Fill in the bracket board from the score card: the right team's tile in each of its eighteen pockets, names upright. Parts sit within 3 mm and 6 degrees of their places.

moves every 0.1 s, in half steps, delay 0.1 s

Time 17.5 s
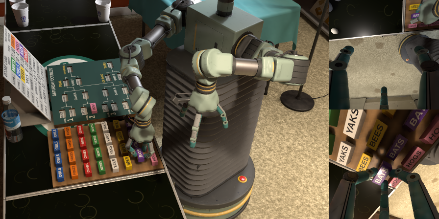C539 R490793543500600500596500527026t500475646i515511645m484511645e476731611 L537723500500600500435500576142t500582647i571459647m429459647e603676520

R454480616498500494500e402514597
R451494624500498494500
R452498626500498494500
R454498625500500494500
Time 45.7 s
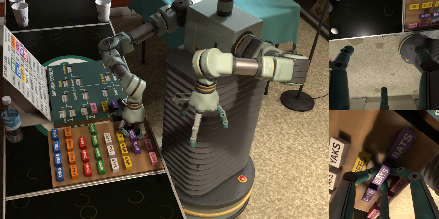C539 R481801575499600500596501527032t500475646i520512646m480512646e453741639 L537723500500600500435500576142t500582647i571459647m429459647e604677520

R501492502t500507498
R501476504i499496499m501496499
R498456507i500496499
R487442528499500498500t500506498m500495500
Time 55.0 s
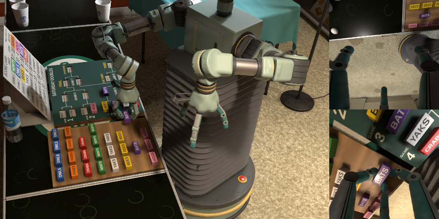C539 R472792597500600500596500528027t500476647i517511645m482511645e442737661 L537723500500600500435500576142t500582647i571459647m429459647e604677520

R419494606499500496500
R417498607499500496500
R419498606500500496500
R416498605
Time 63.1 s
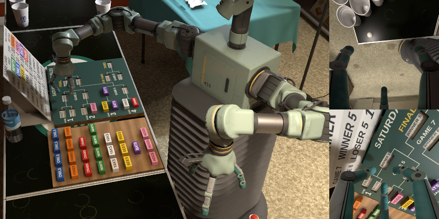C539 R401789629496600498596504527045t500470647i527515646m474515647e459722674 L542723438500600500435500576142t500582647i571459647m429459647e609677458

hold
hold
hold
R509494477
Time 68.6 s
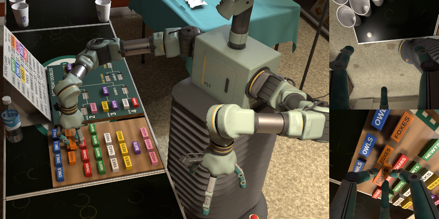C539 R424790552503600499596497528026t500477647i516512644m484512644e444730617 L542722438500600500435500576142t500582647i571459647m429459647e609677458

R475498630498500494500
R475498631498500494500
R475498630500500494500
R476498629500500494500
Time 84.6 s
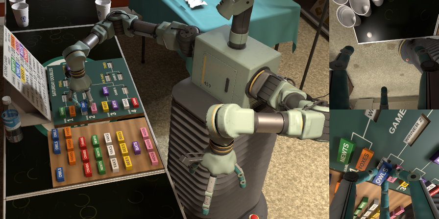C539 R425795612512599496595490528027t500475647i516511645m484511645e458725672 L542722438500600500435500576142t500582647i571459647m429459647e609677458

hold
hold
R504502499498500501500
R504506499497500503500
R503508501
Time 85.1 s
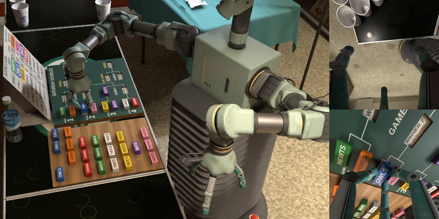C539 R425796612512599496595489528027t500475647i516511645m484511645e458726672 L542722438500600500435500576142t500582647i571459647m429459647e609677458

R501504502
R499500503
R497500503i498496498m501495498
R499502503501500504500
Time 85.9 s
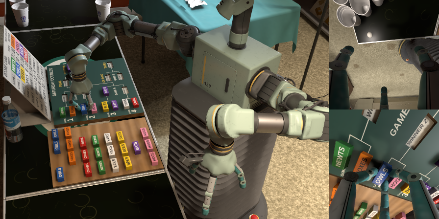C539 R425799612508600497596493528027t500475647i516512645m484512645e458727672 L543722438500600500435500576142t500582647i571459647m429459647e609677458

Rt500497500i503502500m497501500
Rt500496500i504502501m496502501
Rt500498500
Ri502501500m498501500
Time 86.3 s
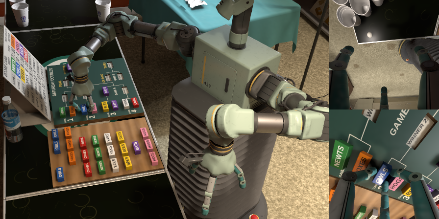C539 R425800612504600500596496528034t500471647i519513645m481513645e458727672 L542722438500600500435500576142t500582647i571459647m429459647e609677458

hold
R502494499t500499500i503501500m497501500
R502476499i504501501m495501501
R501458491i504501501
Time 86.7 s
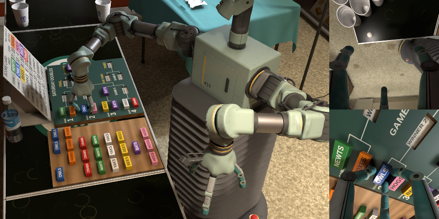C539 R425799612504600500596496528038t500470647i521514645m479514645e458727672 L542722438500600500435500576142t500582647i571459647m429459647e609677458

R497454458501500502500i503500501m497501501
R495464419i502500501
R491480388501500502500m498500500
R489490376i501500500
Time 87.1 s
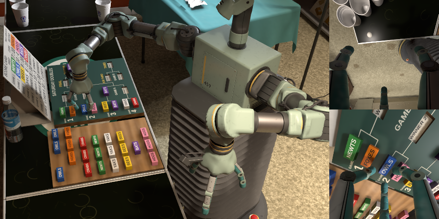C539 R424793605504600500596496528043t500470647i525515646m475515646e455726667 L543722438500600500435500576142t500582647i571459647m429459647e609677458

R490496373499502503500m499500500
R490496373500502504500
R491496375
R490496378500500504500
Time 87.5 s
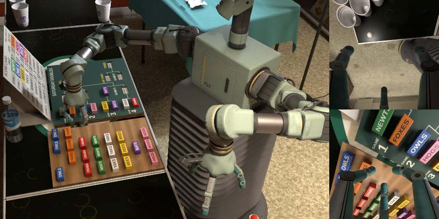C539 R422792582503600500596497527044t500470647i526515647m474515646e447730648 L542723438500600500435500576142t500582647i571459647m429459647e609677458

R492498390
R492502407
R495510438499500503500
R497516465500500504500
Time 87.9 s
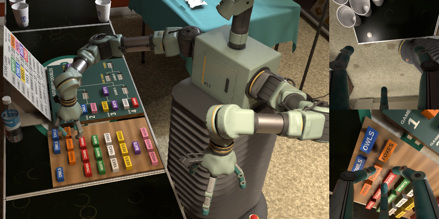C539 R420793560501600500596499527045t500470647i526515647m474515646e444732625 L542723438500600500435500576142t500582647i571459647m429459647e609677458

R501514487
hold
hold
hold
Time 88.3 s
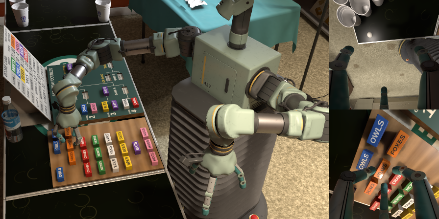C539 R420795557500600500596500527045t500470647i526515647m474515646e444733623 L543722438500600500435500576142t500582647i571459647m429459647e609677458

R501514502
R501528502500498500500t500505500i497498500m503498500
R501534502i496498500m504498500
R501524502t500505500i496498500m504498500
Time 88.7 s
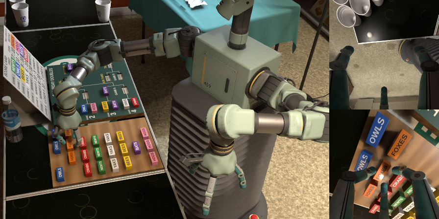C539 R420799557500600500596500528039t500473647i524514647m476514646e445735623 L543722438500600500435500576142t500582647i571459647m429459647e609677458

R501512502t500505500i496498500m504498500
Ri496497500m504498500
Rt500502500i499499500m501499500
Rt500505498i496497498m504497498
Rt500507497i494495497m506495497
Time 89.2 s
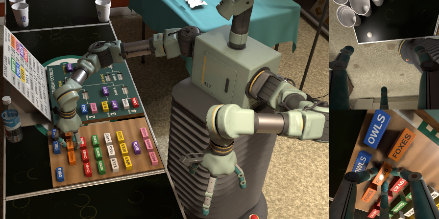C539 R420801557500600500596500528033t500476647i521513647m479513647e445736623 L543722438500600500435500576142t500582647i571459647m429459647e609677458

R501494502i494495497
R501474502t500508497i495495498m504495498
R499452509i497495498m502495499
R493440537499500498500i499495499
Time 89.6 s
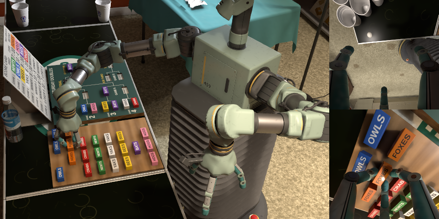C539 R419800557500600500596500528027t500476647i516512645m483512645e445736623 L542723438500600500435500576142t500582647i571459647m429459647e609677458

R483442573i500494499m501495499
R474460606499500496500
R470480623498500494500i496496498m503496498
R468494630498500494500
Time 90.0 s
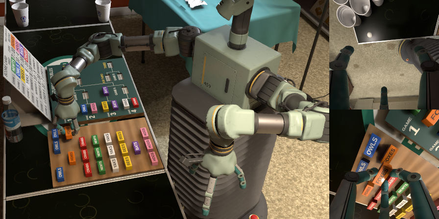C539 R417790567501600500596499528027t500476647i517511645m483512645e444730633 L543723438500600500435500576142t500582647i571459647m429459647e609677458

R469498632498500494500
R469498632500500494500
R469498632500500494500
R468498630500500494500
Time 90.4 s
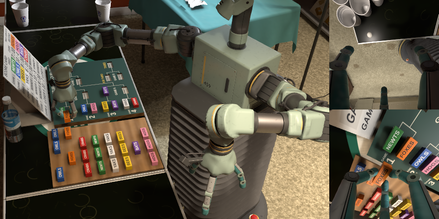C539 R411790591504600498596496528025t500476647i514512645m484512645e448727651 L542722438500600500435500576142t500582647i571459647m429459647e609677458

R468498630498500494500
R468498630498500494500
R469498627498500494500
R475506614
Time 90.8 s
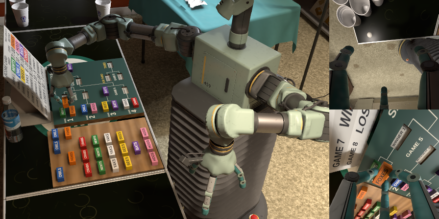C539 R404790615508600497596493528025t500476647i514512644m484512644e453725663 L542722438500600500435500576142t500582647i571459647m429459647e609677458

R478516594500500496500
R487526561500500496500
R494528530
R499520509
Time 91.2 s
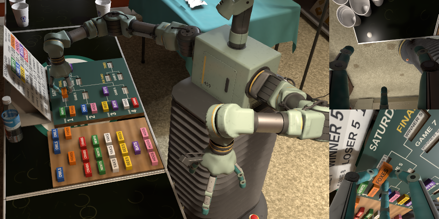C539 R400794633512599496595489528025t500477647i514512644m484512644e455725668 L542722438500600500435500576142t500582647i571459647m429459647e609677458

R501508502500500500500
hold
hold
hold
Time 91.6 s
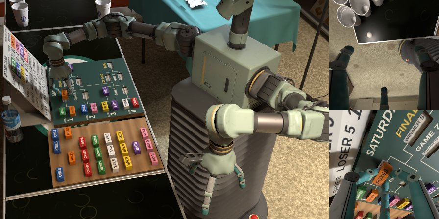C539 R400796634513599496595489528025t500477647i514512644m484512644e455726667 L542722438500600500435500576142t500582647i571459647m429459647e609677458

hold
R504496499
hold
R504494499
hold
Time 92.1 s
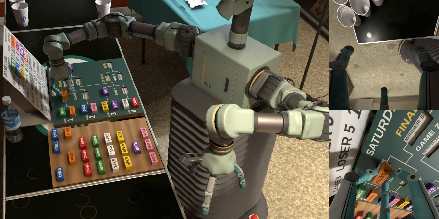C539 R400796634513599496595489528025t500477647i514512644m484512644e455726667 L542722438500600500435500576142t500582647i571459647m429459647e609677458

hold
hold
R502502499499498503500
R502508499497498503500
R502508499497498503500
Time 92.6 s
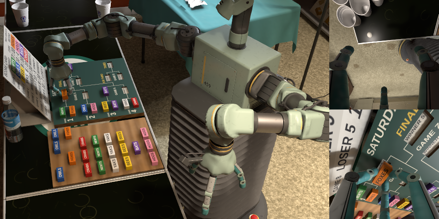C539 R400796634512599496595490528025t500477647i514512644m484512644e455726668 L542722438500600500435500576142t500582647i571459647m429459647e609677458

R502504499
R499502503
R497500503501500502500
R499502503503500507500
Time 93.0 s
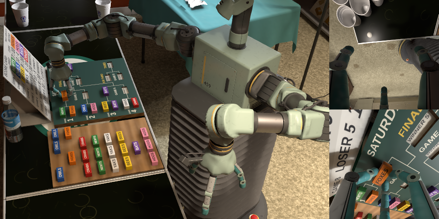C539 R399798634511599495595491529025t500476647i514512644m484512644e455726668 L542722438500600500435500576142t500582647i571459647m429459647e609677458

R504504500503500514500t500506498i499497499m501497499
R508508499506500521500t500502500i500498500m501499500
R510510498505500524500t500499500i501500500m499500500
Rt500498500i502501500m498501500
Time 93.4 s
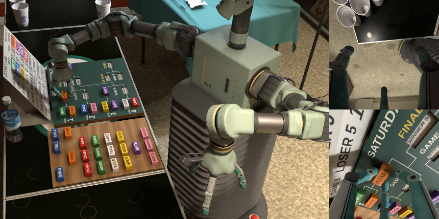C539 R399799634502600498596499529026t500476647i514513645m484513645e457726671 L542722438500600500435500576142t500582647i571459647m429459647e609677458

R506500498501500508500t500497499i503501500m497501500
Rt500496499i505502500m496502500
Rt500495500i508502501m493502501
R503496501i508501501
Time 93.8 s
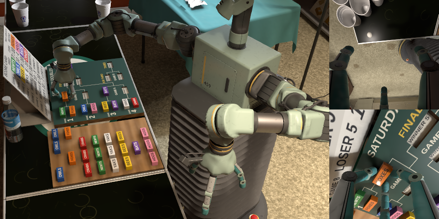C539 R400800634496600499596504529034t500472646i518515645m481514645e459726674 L542722438500600500435500576142t500582647i571459647m429459647e609677458

Ri506501501m494501501
Ri504500502m495501502
Ri503500501m495501502
R503498501
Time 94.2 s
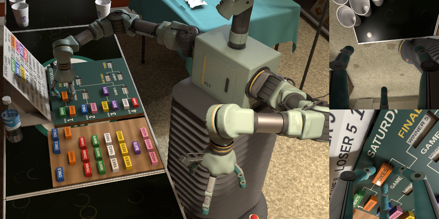C539 R400800634496600499596504529043t500469647i524515646m475515646e459725674 L542722438500600500435500576142t500582647i571459647m429459647e609677458

Ri502500501m496500501
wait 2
R502478499m497501501
R503458490i502501500
R504450455i501501500m500501500
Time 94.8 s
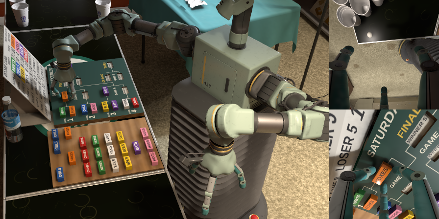C539 R400798634497600499596504529046t500469647i526515647m472515647e459725674 L542722438500600500435500576142t500582647i571459647m429459647e609677458

R511460417m502500500
R513476384
R513486373
R512494369499500498500
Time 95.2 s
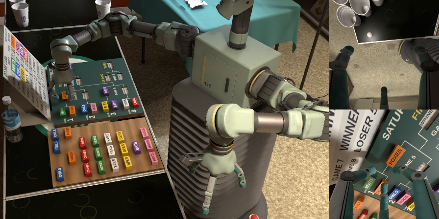C539 R401792619496600499596504529046t500469647i527516647m473515647e456725669 L542722438500600500435500576142t500582647i571459647m429459647e609677458

R513496371
R513498371501502497500
R515496370
R514496368
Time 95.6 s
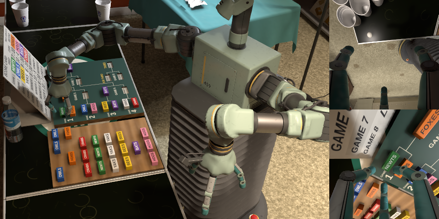C539 R403792595498600499596502528046t500469647i527516647m473515647e449728654 L542722438500600500435500576142t500582647i571459647m429459647e609677458

R514496368500500500500
R515498370
R514496375499500498500
R512498386
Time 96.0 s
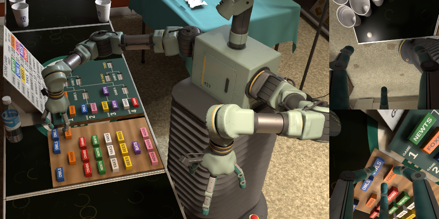C539 R406792571499600499596501528046t500469647i527516647m473515647e444730634 L542722438500600500435500576142t500582647i571459647m429459647e609677458

R510502404
R507510435500500500500
R505516464
R503514486
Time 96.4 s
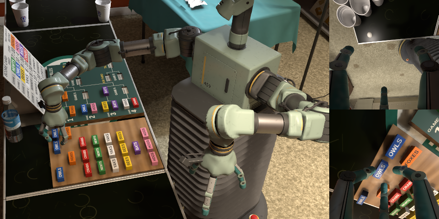C539 R407793554500600500596500528046t500469647i527516647m473515647e444731616 L543723438500600500435500576142t500582647i571459647m429459647e609677458

hold
R502498499500500500500
hold
hold
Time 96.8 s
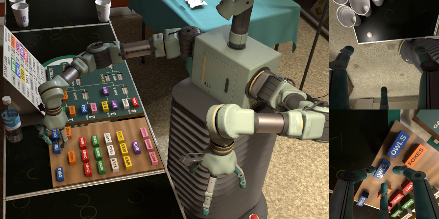C539 R407795553500600500596500528046t500469647i527516647m473515647e444732614 L543722438500600500435500576142t500582647i571459647m429459647e609677458

R501514502
R501530502t500505500i496498500m505497500
R503534501t500506500i495497500
R503524501t500506500i495497500m506497500
